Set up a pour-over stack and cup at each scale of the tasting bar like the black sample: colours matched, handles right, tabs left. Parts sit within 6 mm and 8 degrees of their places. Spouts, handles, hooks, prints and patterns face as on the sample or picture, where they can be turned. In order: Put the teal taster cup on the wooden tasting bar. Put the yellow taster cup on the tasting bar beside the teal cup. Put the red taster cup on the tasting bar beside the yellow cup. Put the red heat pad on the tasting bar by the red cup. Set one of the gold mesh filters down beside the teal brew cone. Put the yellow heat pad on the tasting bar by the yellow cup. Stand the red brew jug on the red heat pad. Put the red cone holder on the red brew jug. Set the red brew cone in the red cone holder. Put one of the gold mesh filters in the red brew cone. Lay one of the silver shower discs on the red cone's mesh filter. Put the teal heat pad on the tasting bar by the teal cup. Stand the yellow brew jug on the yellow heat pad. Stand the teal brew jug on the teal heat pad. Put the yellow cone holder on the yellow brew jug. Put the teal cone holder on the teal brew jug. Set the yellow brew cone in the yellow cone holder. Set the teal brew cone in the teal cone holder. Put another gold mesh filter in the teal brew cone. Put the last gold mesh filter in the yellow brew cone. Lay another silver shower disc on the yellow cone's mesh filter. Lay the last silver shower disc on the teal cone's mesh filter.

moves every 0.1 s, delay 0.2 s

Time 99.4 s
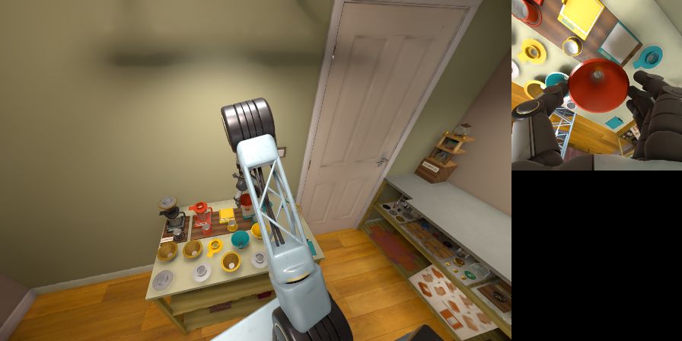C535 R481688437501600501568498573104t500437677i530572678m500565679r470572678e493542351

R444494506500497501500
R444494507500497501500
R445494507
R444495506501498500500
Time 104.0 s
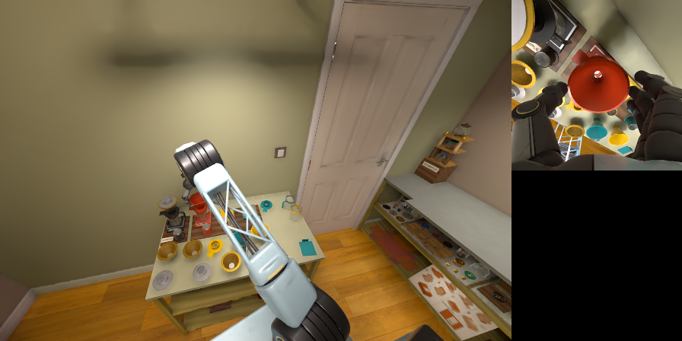C535 R407694446501600501561498579110t500435677i530574678m500568679r470574678e459572357

R490473481500498500500t500498500i500498500r500498500
R482480464500496500500t500494500m500502500r500499500
R475492452500494500500t500493499m500503499
R474500449500493500500t500494499
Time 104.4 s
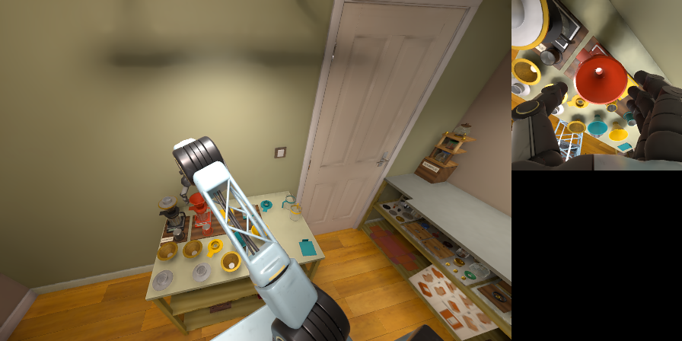C535 R405686441501600501559499580111t500434677i530573678m500569679r470572678e459565350

R474506450499492500500t500496499
R474509451499492500500t500497499
R474511450500493500500m500501500
R475514450500493500500
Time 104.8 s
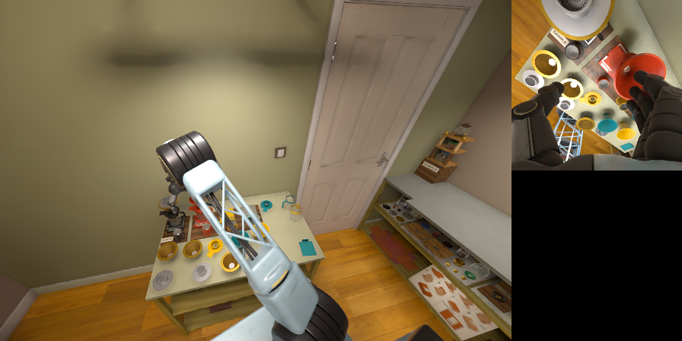C535 R396686423501600501552499585120t500428676i530572678m500571678r470572678e456559342

R475519451500492500500
R477523454500492500500
R478529458500492500500
R480534461500493500500
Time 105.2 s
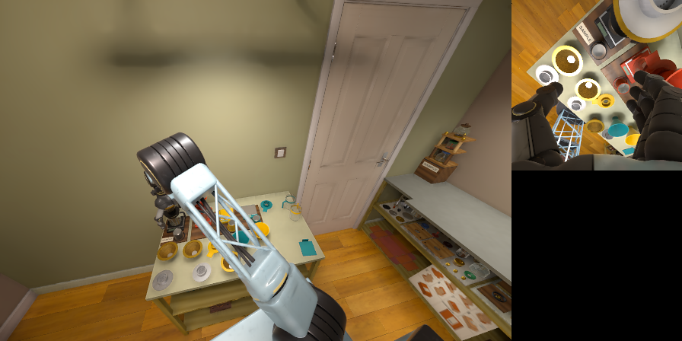C535 R384693401501600501541498591122t500426676i530572678m500572678r470572678e449557331

R483542466500493500500
R486546472500492500500
R490549481500492500500
R493548487500493500500
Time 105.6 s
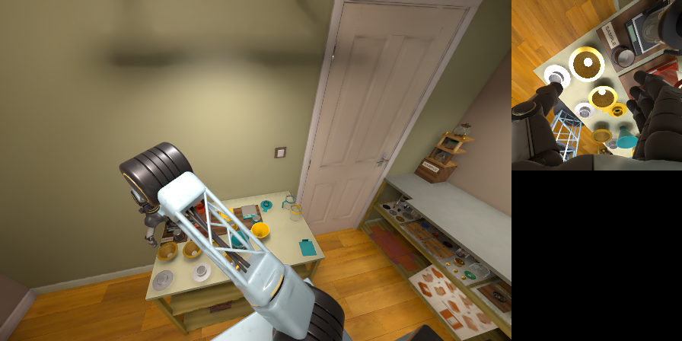C535 R376707386501600502532498595122t500426676i530572678m500572678r470572678e442564328

R496541493500495501500
R499530497500496501500
R501516500
hold
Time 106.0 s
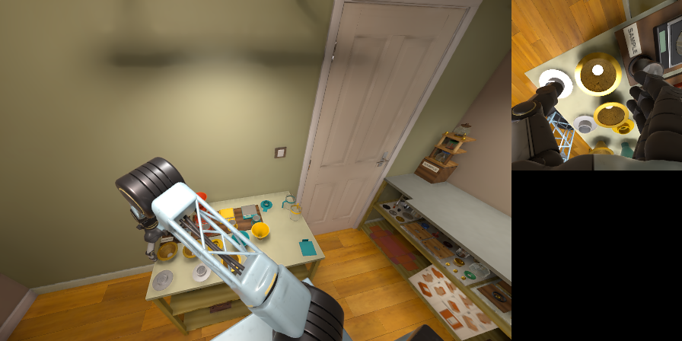C535 R374726381501600502523498597122t500426676i530572678m500572678r470572678e437574330

hold
hold
hold
R499509502
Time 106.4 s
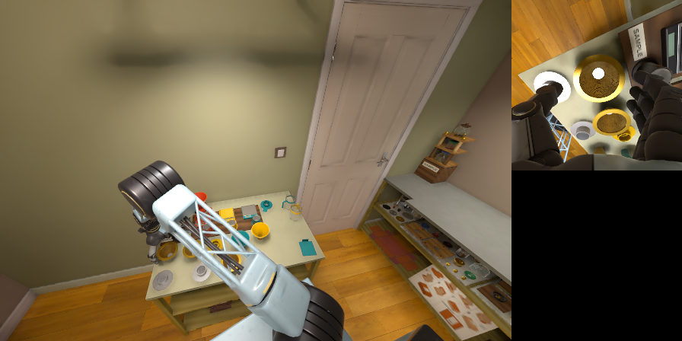C535 R374728381500600502522498598122t500426676i530572678m500572678r470572678e436575331

R498517503
R499522503
R499518501
R501511500
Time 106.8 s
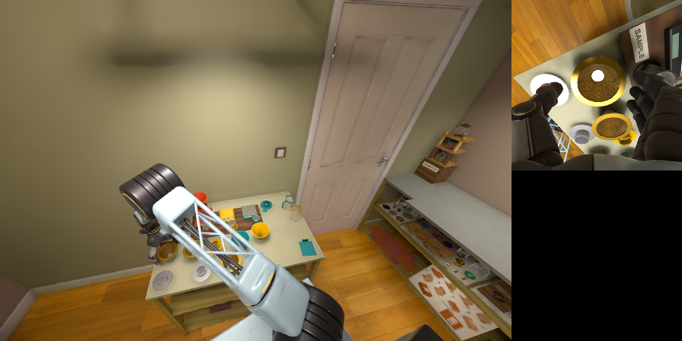C535 R373734382501600501522498598122t500426676i530572678m500572678r470572678e435579332

hold
hold
hold
Rt500508501m500494501
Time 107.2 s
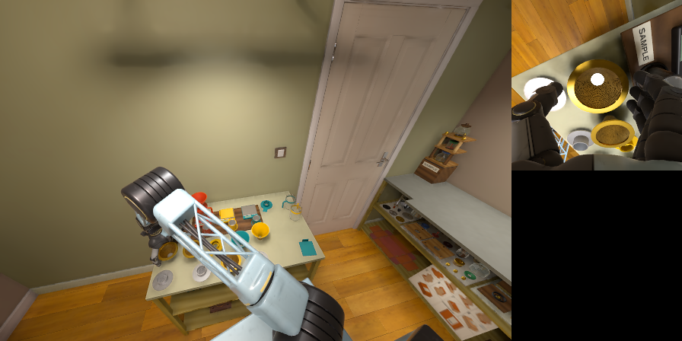C535 R373737382500600502522498598122t500426676i530572678m500572678r470572678e434581333

Rt500509501m500491501
hold
Rt500506501m500493501
Rt500506500m500492501
Rt500507501m500492501
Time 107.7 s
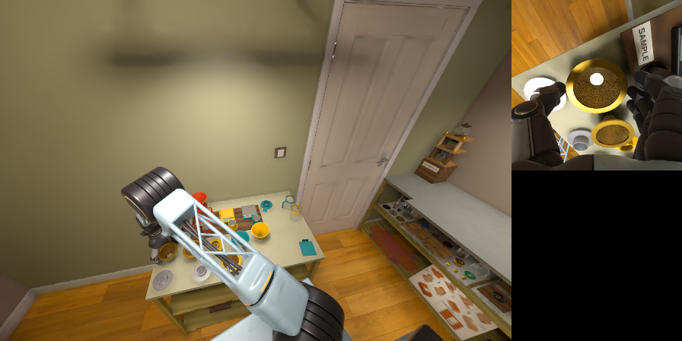C535 R373737382500600502522498598108t500433677i530572678m500565679r470572678e434581333

Rt500508501
Rt500509501
R500500500t500509501
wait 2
R500486501
R501470502
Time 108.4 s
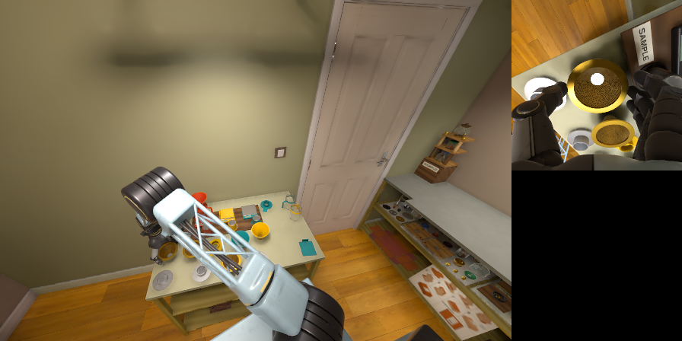C535 R373737382500600501522498598107t500436677i530572678m500566679r470572678e434581333

R502452504
R505445506
R507443512
R509444517
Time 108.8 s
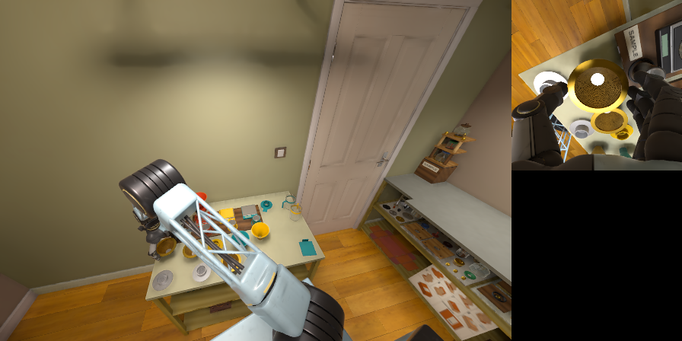C535 R374720383500600502522498598107t500436677i530572678m500567679r470572678e439570330

R512446522500502499500
R514448526500505500500
R516452530499506500500
R518455534499506500500
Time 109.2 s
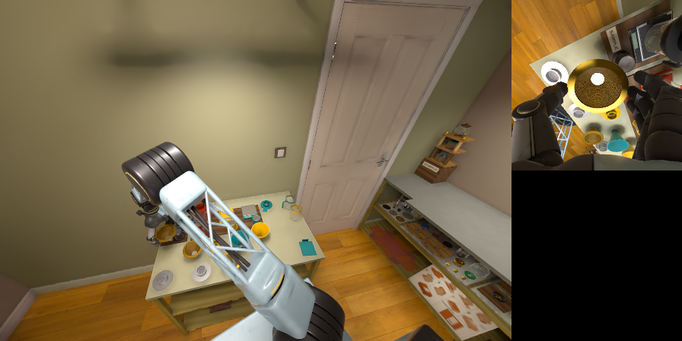C535 R378698392500600502525498597107t500436678i530572678m500567679r470572678e447558329

R521460539500505499500
R522463541500505499500
R523467543500506500500
R524469546500506500500
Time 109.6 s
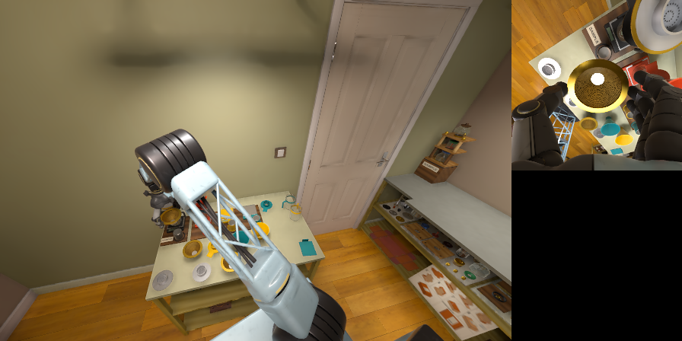C535 R385683404500600502531498595107t500436678i530572678m500567679r470572678e453554332

R525472546500505500500
R525473546500505500500
R525477548500506500500
R525483548500506500500
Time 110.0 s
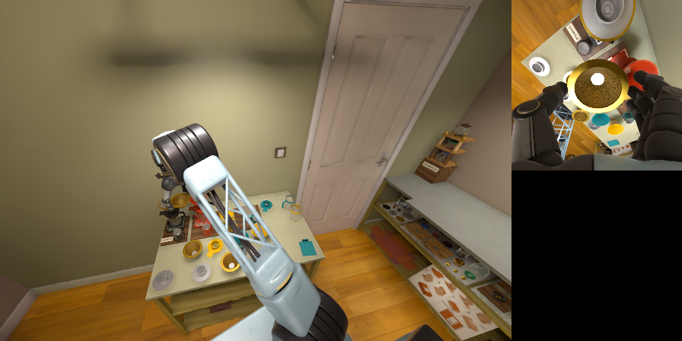C535 R396670425500600502539498592107t500436678i530572678m500567679r470572678e461553340

R522506543500505500500
R518529535500503500500
R512547523
R507551513
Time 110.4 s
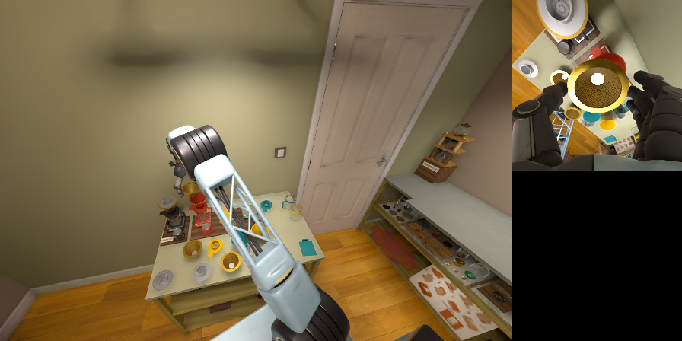C535 R405670442501600501546499589107t500436678i530572678m500567679r470572678e463560351

R503544504
R501532501
R500516500
hold
